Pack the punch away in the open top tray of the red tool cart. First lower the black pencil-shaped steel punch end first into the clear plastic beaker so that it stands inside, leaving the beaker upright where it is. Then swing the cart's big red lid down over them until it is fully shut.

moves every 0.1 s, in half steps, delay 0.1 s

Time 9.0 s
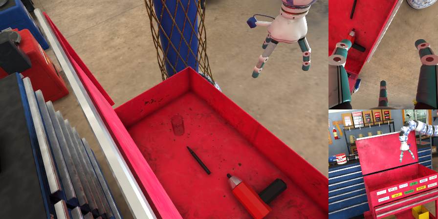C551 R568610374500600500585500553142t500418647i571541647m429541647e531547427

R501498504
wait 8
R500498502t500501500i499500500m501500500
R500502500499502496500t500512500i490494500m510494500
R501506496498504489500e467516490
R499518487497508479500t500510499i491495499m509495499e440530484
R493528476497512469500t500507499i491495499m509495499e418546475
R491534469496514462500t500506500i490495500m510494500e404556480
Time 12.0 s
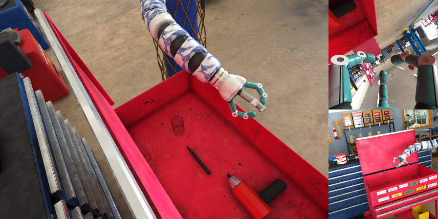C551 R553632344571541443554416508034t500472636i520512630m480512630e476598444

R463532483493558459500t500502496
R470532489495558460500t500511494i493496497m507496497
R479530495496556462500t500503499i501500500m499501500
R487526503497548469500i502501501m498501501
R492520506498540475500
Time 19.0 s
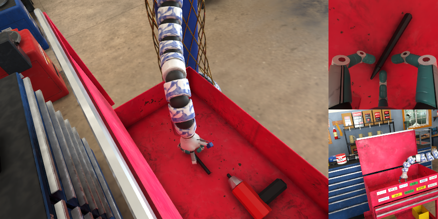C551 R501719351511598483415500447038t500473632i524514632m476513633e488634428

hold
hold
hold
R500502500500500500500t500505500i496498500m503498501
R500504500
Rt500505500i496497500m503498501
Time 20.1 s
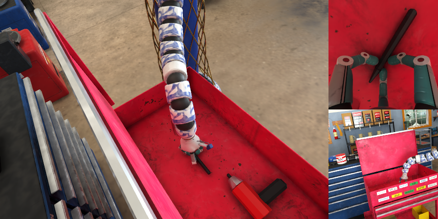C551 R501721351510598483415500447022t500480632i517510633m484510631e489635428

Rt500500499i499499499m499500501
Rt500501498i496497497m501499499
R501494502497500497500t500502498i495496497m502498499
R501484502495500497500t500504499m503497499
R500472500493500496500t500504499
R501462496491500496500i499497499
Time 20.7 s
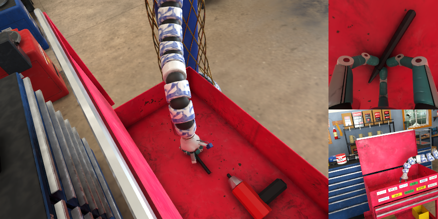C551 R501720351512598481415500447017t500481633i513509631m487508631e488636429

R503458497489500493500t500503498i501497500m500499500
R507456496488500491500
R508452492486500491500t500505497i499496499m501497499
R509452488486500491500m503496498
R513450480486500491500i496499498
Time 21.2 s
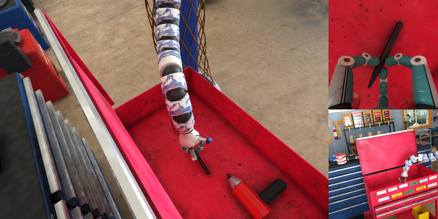C551 R502711349516595473415500447015t500483632i513506631m486509632e484637434

R516450475484500490500t500504498
R518456473484500490500i497500499m503496498
R520460474484500490500
R521462472486500491500
R521466470486500491500
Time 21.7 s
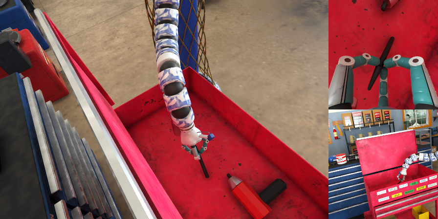C551 R506702343523590463415500447012t500483632i509505629m487508631e483637436

R519472470487500493500
R519476472487500493500
R516480477489500493500
R512486482
R508490492495500497500
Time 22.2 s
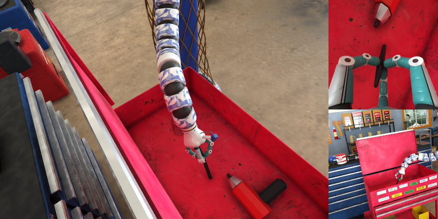C551 R510697336528585455415500447012t500483632i509505629m487509632e484636435

hold
hold
hold
Rt500504498i499499500m505494496
R500496502t500507496i495497497m508492493
Rt500508495i494496495m510491491
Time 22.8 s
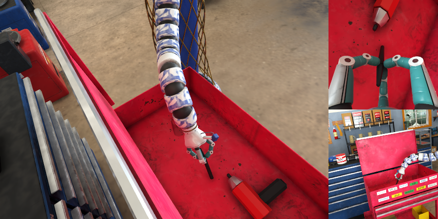C551 R510696335529584454415500447012t500483632i508505629m487509632e484636435

Rt500510495i494497496m511490491
hold
hold
R501492502i495497497
R501480502e497482497
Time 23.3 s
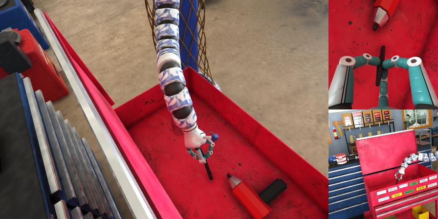C551 R510696335529584454415500447009t500484633i506504629m487509632e484636435

R501462502e497462497
R500444502e497446497
R500432502e499440498
R500430502m511489490e499440496
R501434502e499442496
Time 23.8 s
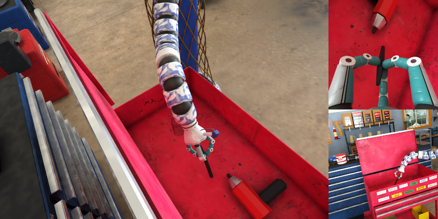C551 R510687335529584454415500448009t500484633i506504629m487509632e484626435

R501440502e499444498
R501446502e500446498
R499456504e500450498
Ri496498497m511488489
R499488504
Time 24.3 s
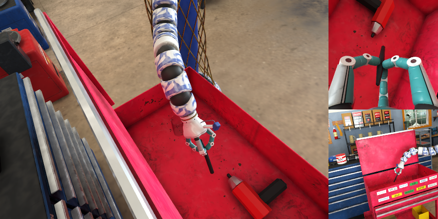C551 R510676335529584454415500447009t500484633i506504629m487509632e484617435

hold
hold
hold
R496480516501500502500
R489464530503500503500
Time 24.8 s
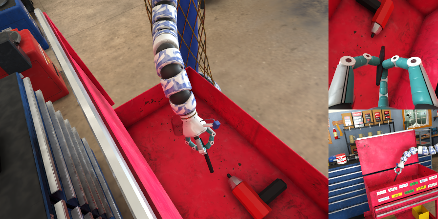C551 R510675335529584454415500447009t500484633i506504629m487509632e484615435

R481444547507500506500
R476434560509500506500
R468436575510502509500
R464442586512502509500
R459460595516502510500
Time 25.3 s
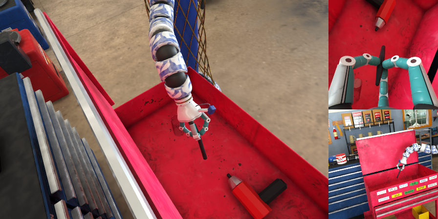C551 R504662349523588458414498448009t500484633i506504629m488509632e479614443

R458478603518502510500i496499498m511487488
R455494607518502510500
R454500608518502510500
R452504608518502512500
R455504607518504512500e469504554
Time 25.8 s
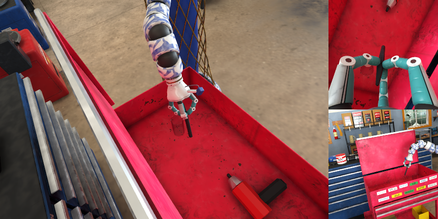C551 R495660368516593467414497450009t500484633i506504629m487509632e474614453

R457506599518504510500e454498549
R462500586514502509500e440486537
R469502571513502507500e440482529
R476504558511500507500e448482523
R488502536i498499498m510487488e467488511
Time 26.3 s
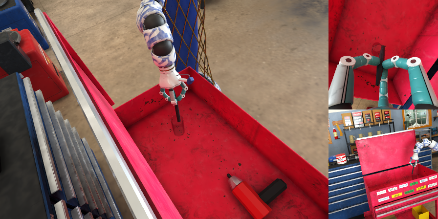C551 R486661387508597476413495451009t500484633i506504629m487509632e465614464

R495498519504500501500e483492502
hold
hold
hold
R500516500502500500500e491498496
R500536500e481498495
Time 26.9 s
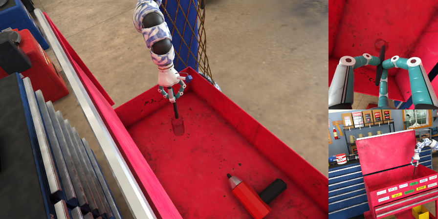C551 R485661390508597478413496451009t500484633i506504629m487509632e461612465

R500556498503500503500e472494496
R500568502e476500498
R500572500i498499499
R499574504
R499574504
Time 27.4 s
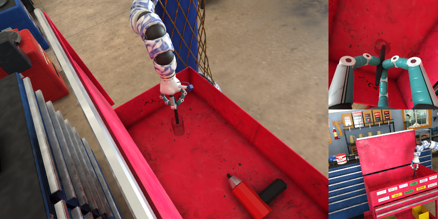C551 R485675389506598481413496451009t500484633i506504629m488509632e457613465

R499572504
R499562504
R501552506
R501540506
R501530504
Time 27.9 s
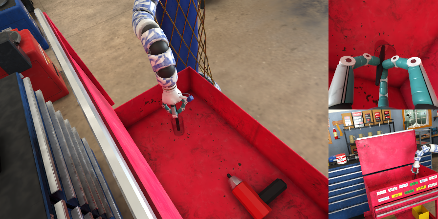C551 R485688389506598481413496451009t500484633i506504629m488509632e459618466

R501518504
hold
hold
Rt500510493i499499500
R499498504
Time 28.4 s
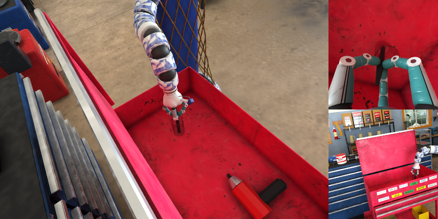C551 R485693390506598480413496451009t500484633i506504629m488509632e460620467

Rt500508495m508490492
Rt500503499i499500500m503496498
Rt500499500i501501500m499500500
Rt500497500i503502500m497502500
Rt500494500i505503500m495503500
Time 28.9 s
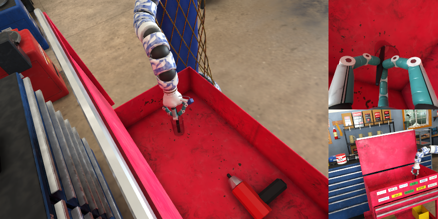C551 R485693390506598480413496451011t500483634i506504630m487509632e460620467

Rt500490499i513507502m490505500
Rt500494499i512507502m493503500
Ri510505502m496501500
hold
Ri502501501
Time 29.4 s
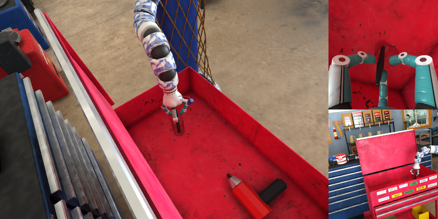C551 R485693390506598480413496451033t500475633i520511632m479513632e460620467

Ri501501501
hold
R501496502
R501494502
R501490504
R500476508
R501460513
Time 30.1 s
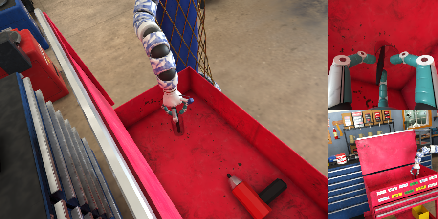C551 R485692390506598480413496451034t500475633i521512633m478513632e460620467

R501440515e481474504
R502426517
R500424518
R500428518
R501438513
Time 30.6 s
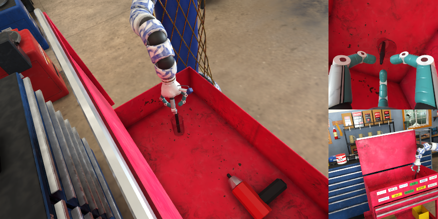C551 R485679393506598480413495451034t500475633i521512633m478513632e457615469

R502452511e483474494
R502470509e485478494
R501484504
hold
hold
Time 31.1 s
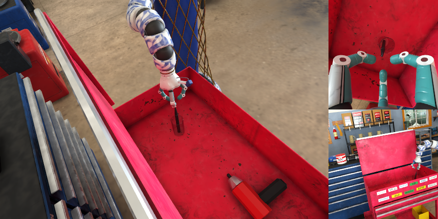C551 R485671395506598480413496451034t500475633i521512633m478513632e454610469

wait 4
R504498501
hold
hold
hold
R507482487499500498500t500494500i505503500m495503500
R513466470497500497500t500491504i512507508m488507508e495476470
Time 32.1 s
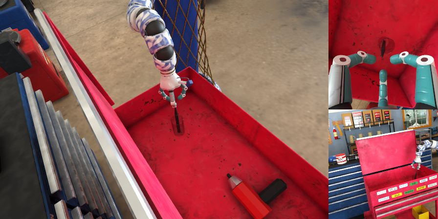C551 R486671395506598480413496451034t500475633i521512633m478513632e454610468

R524446450495500495500t500488508e493460449
R529432435493500494500e500456438
R535418422491500494500m497501502e504446429
R540412417489500493500e507440426
R541408413490500491500t500498501e514440423
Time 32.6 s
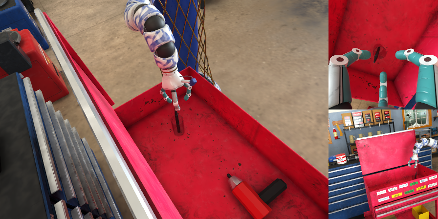C551 R491658382510597476413497451061t500462641i533519640m466519640e455600455

R542406409490500491500t500499500e524448423
R542406409490500491500e532454425
R542406409489500493500e536452426
R542404409487500493500e535450428
R541406413487502493500
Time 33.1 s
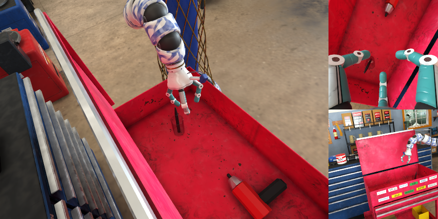C551 R500638361516594470413499451062t500461641i533519641m466519640e461589438

R539402413488502491500
R536400416488500491500
R531392419486500491500
R523390425486500489500
R516382432482500488500
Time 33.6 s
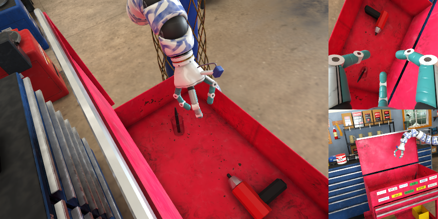C551 R508620344522590463413501451062t500461641i533519641m466519640e468580427

R508378438482500488500
R501376445480500487500
R496372448481500485500
R495372452481498485500
R493372451481498483500
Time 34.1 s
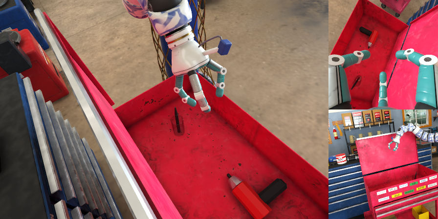C551 R510594329530583452413504451062t500461641i533519641m466519640e468567417

R495370452479498483500
R493374451481500483500
R492372453481500485500
R493372451481500485500
R489376452481500485500
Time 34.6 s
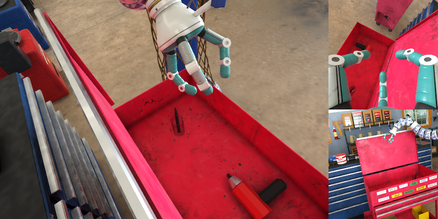C551 R508566317540571443414508449062t500461641i533519641m466519640e466554410

R477378448481500485500
R456394443482500488500
R436410440486500491500
R415434441489502493500e474438471
R400460444
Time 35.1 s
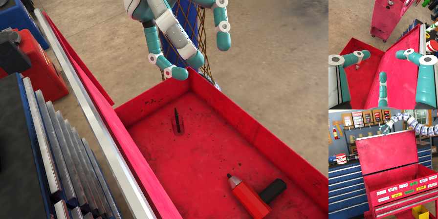C551 R502542304548560435416510447062t500461641i533519641m466519640e464540403

R393472447
R389484449498502500500
R390490450
R394504453501502502500
R418522465505502505500
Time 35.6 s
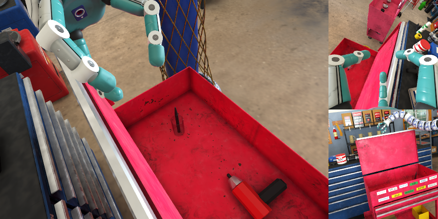C551 R480536291549557434416511447062t500461641i533519641m466519640e456526396

R446550477508502508500
R471568491510500509500
R490578500512500509500
R497566503510500509500
R499554504508500508500
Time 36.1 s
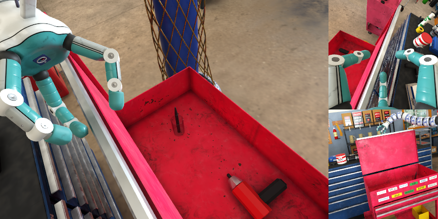C551 R468546285547563438416511447062t500461641i533519641m466519640e452519392

R501534504
hold
R501502504
hold
hold
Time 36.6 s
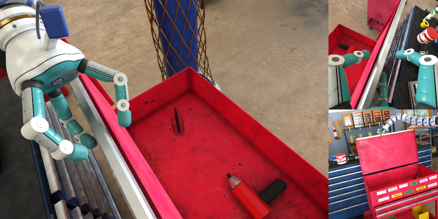C551 R467554286545567440415510448062t500461641i533519641m466519640e454521391

hold
hold
R501496506
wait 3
R503496505t500503498i495497493m506497493
R509496506501500502500t500510493i491495492m509495492
R521496515503500507500t500510495i497498500m504498500
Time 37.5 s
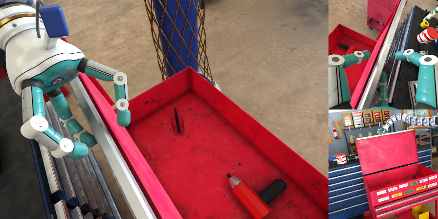C551 R468554286545567440415510448055t500463640i530517637m470517637e454521391

R535494525504500511500t500511495i489493497m512494497
R555494537504498517500t500499499i499499498m502498498
R577494547505498522500t500496498i501501496m495498500
R599494558506498526500t500496498i501501498
R610500567507500530500t500500499
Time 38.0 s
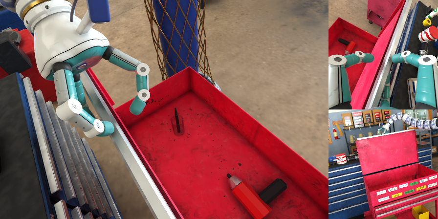C551 R476554291537573442415502448049t500469633i525515633m473526637e461526393

R616510574507502532500t500503500
R620516575506502534500t500504499i492495496m506485496
R624524578504504534500t500512495i482490489m519477489
R622530576505504532500t500518490i475486481m528473479
R620540575503504531500t500495502i505504504m499495499
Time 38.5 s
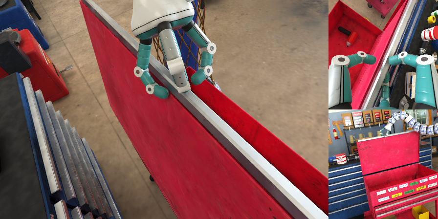C551 R502557308515581444417480449018t500481628i511505623m485514631e485539401

R617546570501504531500t500490505i514510511m491501502
R615552572499504531500t500489506i518511512m485504505
R612560567497504530500t500497501i513509508m490500501
R608568566494504527500i509506505m492498501
R604574567492504527500m493497501
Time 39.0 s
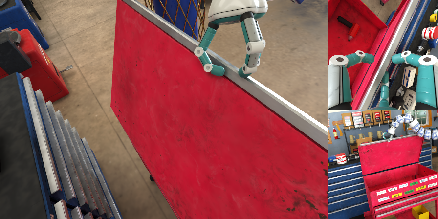C551 R526569322495581441422460452043t500471633i527516634m477517632e508552410

R600580566488502526500i501501500m493496501
R596584563488502526500i496498498m493496502
R593590561486500524500i495497497m497498501
R589590558484500523500m503500500
R586596555484500523500m505501499
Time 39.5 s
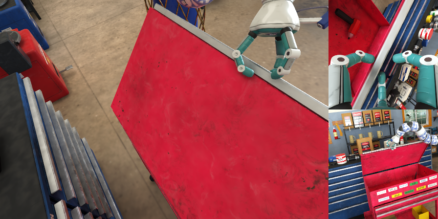C551 R544585333482574435429444456045t500471633i525515633m470513633e523567422

R580600553484500523500m504501500
R575604550484498523500t500502500
R569608547482498523500m501500500
R564610542482498523500
R558616540482498523500t500503499
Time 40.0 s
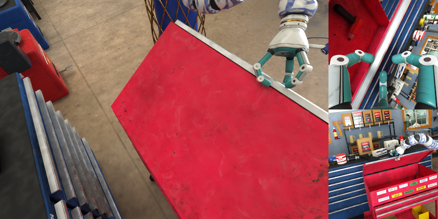C551 R560607343471562427441428463042t500470633i524514632m475514633e537586438

R555620537480494522500t500503499
R550620534479492522500t500504499
R542622530479488520500
R537624527477484519500t500504498
R531622524476480517500t500504498
